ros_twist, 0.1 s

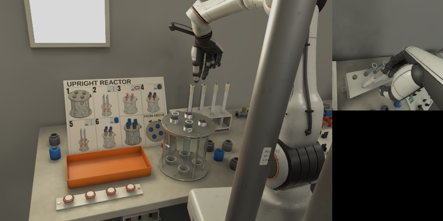R 674 47 294, -1 0 -100, 82 -57 -1, 37, tips 21 37 177, 34 96 178, 9 96 178, -14 57 94, -30 56 84. Base. Camera -405 374 642, 89 -16 -42, -15 -99 7

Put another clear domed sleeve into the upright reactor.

twist: {linear: {x: 0.194, y: -0.115, z: 0.016}, angular: {x: -0.03, y: 0.01, z: -0.22}}
gripper: {position: 0.037}
thumb: {thumb_x: 0.000, thumb_y: 0.000, thumb_z: 0.000}
index: {index_x: 0.000, index_y: 0.000, index_z: 0.000}
middle: {middle_x: 0.000, middle_y: 0.000, middle_z: 0.000}
ring: {ring_x: 0.000, ring_y: 0.000, ring_z: 0.000}
little: {little_x: 0.000, little_y: 0.000, little_z: 0.000}
cmd_vel: {linear: {x: 0.000, y: 0.000}, angular: {z: 0.00}}
